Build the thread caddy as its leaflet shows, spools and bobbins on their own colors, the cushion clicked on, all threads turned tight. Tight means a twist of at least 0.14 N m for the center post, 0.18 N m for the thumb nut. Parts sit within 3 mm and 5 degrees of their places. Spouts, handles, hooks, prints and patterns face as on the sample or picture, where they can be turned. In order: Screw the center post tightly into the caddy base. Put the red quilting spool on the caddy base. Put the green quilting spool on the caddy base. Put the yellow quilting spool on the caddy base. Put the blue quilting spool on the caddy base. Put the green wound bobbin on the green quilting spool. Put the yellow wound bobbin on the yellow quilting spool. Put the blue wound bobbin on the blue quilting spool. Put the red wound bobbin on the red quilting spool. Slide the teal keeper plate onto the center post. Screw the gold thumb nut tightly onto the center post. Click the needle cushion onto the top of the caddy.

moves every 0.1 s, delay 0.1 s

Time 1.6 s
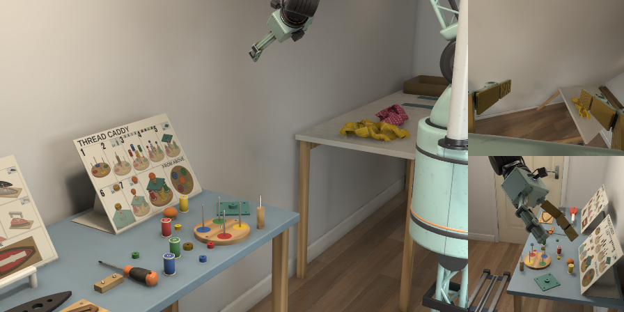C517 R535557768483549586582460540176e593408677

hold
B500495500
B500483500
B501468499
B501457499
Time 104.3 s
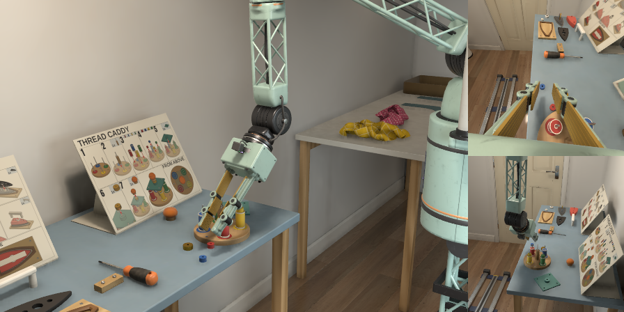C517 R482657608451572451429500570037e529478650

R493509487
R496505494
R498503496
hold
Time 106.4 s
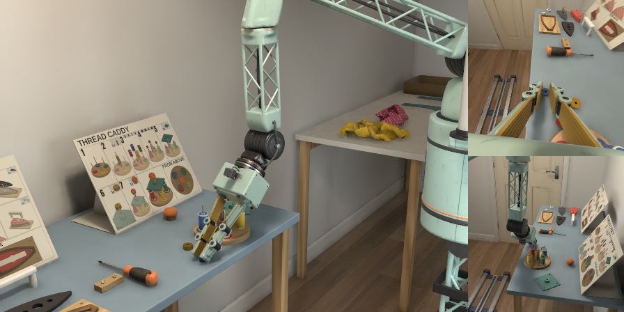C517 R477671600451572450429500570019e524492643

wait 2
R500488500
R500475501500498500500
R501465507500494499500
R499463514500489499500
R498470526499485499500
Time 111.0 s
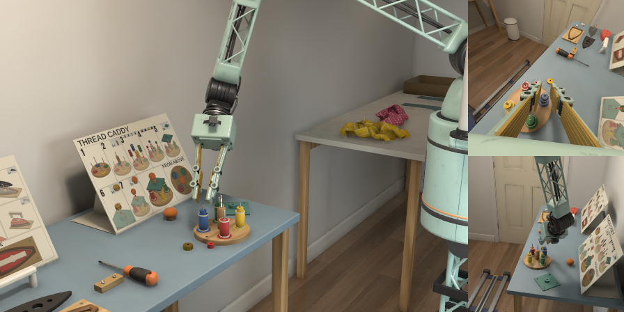C517 R475645638485575436403500522026e532473687

R507512469516503496500
R508520466518504495500
R508521466519504495500
R507521469517504496500
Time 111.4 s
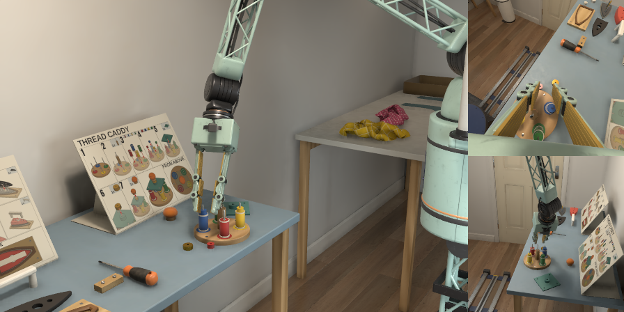C517 R478651627488587452404501527037e534469670

R505523474514503497500
R503521485509502498500
R501515495
R501509500
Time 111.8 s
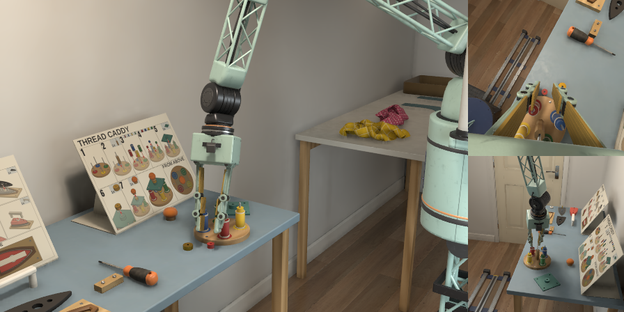C517 R480660618490594468405500530037e533471651

R500505500
hold
hold
hold
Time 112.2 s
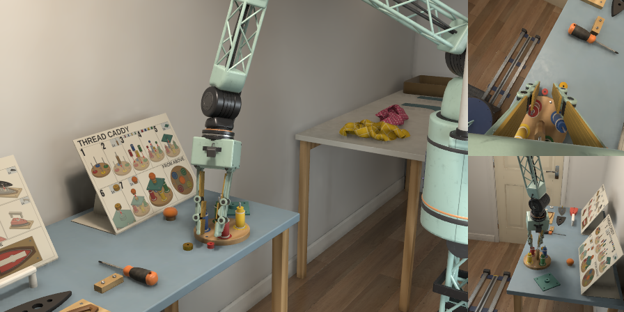C517 R480662618490594468405500530037e532473650

hold
R500508499
R500516498
R500518498
R500515499
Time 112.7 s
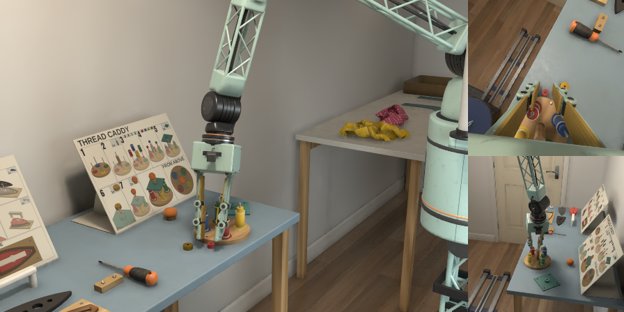C517 R480666617490594468405500530037e531475650

R500511500
R499509500
hold
hold
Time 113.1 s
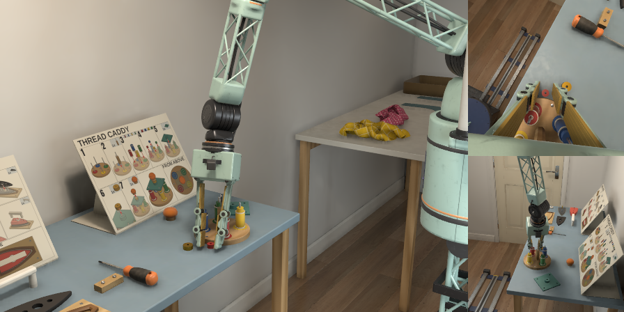C517 R480671617490594468405500530037e528480649

hold
R500500500500500500478
hold
hold
hold
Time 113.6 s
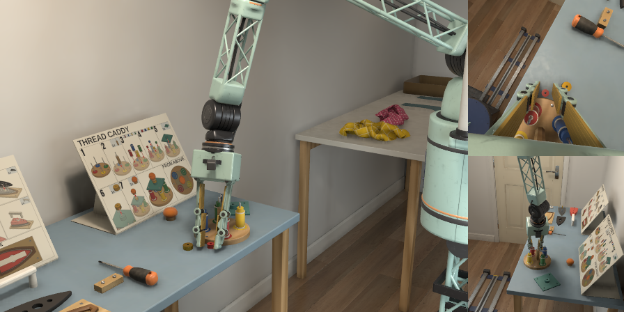C517 R480671617490594468405500530035e528480649

hold
hold
hold
R500500500500500500494
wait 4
R500489500
R500477500
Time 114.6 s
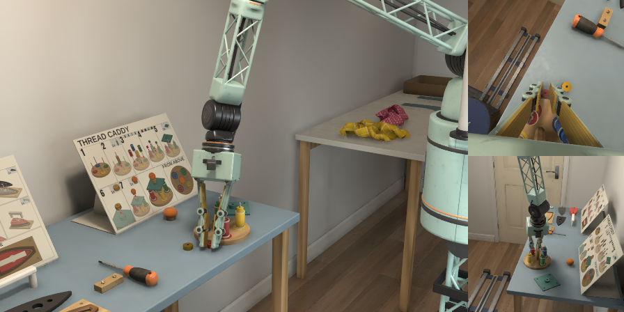C517 R480670617490594468405500530019e528480649

R501464500
R502458501
R508457507500501499500
R513460512500502499500
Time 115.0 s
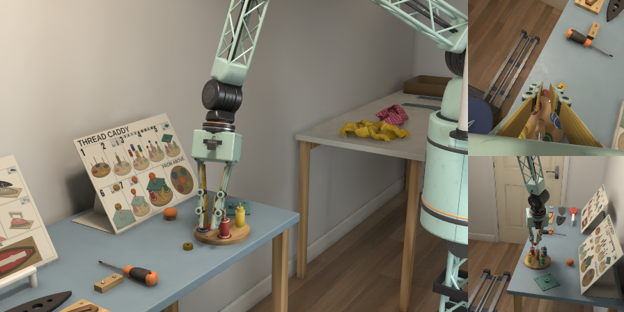C517 R481654618489594468405499531019e535468650

R517472517500502499500
R520485520
R515497516
R509503509
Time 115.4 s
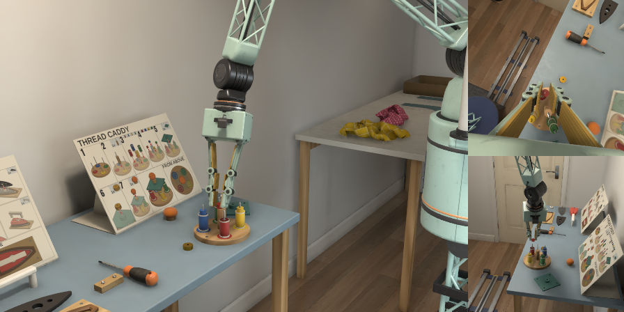C517 R488644625488594469406499534019e543456655

R504505504500500499500
R502503502
R501501501
hold
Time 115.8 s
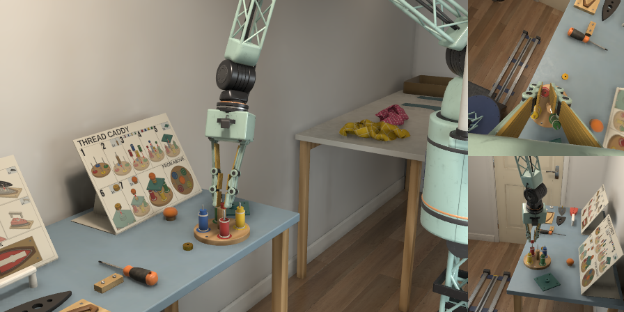C517 R489645627489594468406500533019e543456657

hold
hold
R500503500
R500507500
R500512500
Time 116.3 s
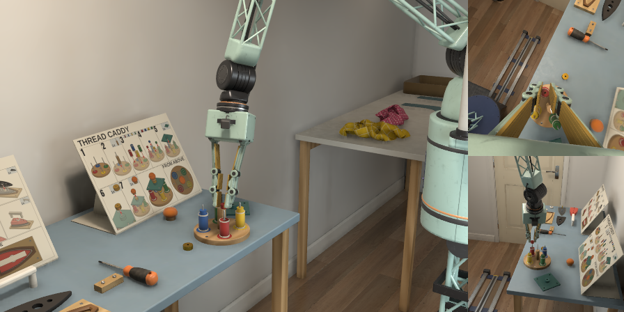C517 R489646627489594469406500533019e542456657

R500514500
R500514500
R500513500
R500510500
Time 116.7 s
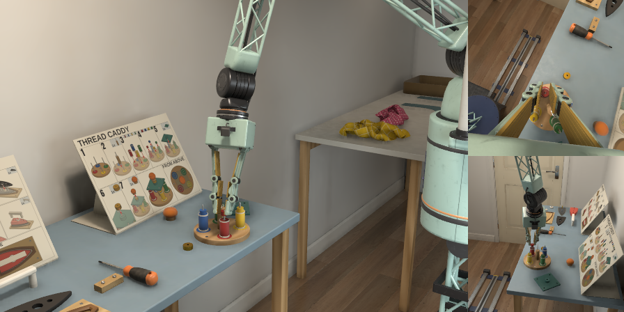C517 R489651627489594468406500533020e539461657

R500507500
hold
hold
hold
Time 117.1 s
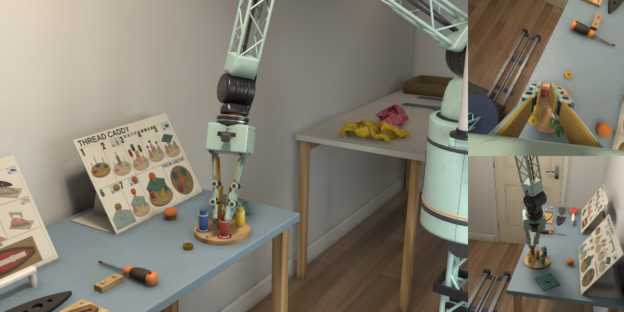C517 R489654627489594468406500533019e538463657

R500500500500500500510
R500500500500500500506
hold
hold
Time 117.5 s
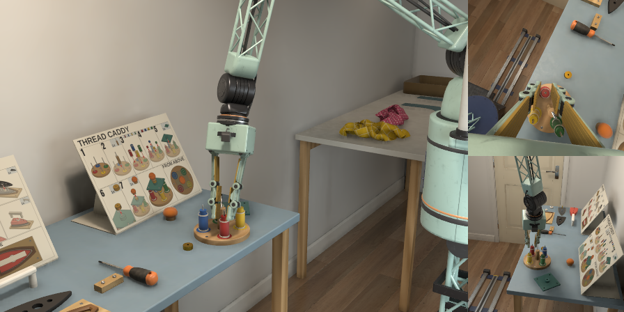C517 R489654627489594468406500533030e538463657

hold
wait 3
R500487500
R500472501
R501459504499500500500
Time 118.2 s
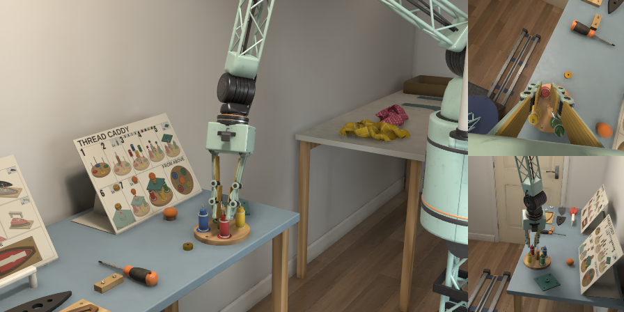C517 R489653627489594468406500534026e539462657

R501459510497500500519
R503473525495501501500
R506492539493501502500
R506508549491501502500
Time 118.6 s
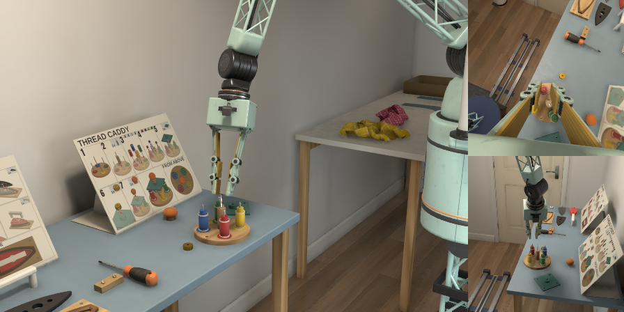C517 R490637632487593466406499534030e547450663

R506516552490500502500
R506518553490501503500
R506518552490501504500
R507517552490501504500
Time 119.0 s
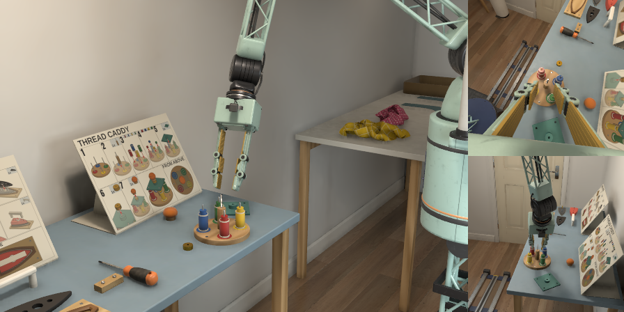C517 R493642653483587454407500535045e544456687

R507518552491501503500
R506517552492502503500
R506517550493502503500
R505519543494501502500
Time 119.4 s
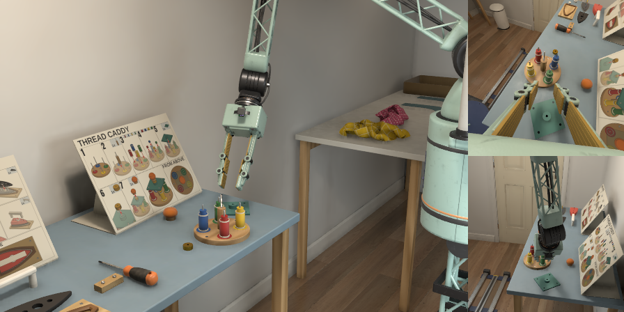C517 R495649676477578442407500537045e542468715

R504520532496500502500
R502519516
R501515505500501500500
R500510500
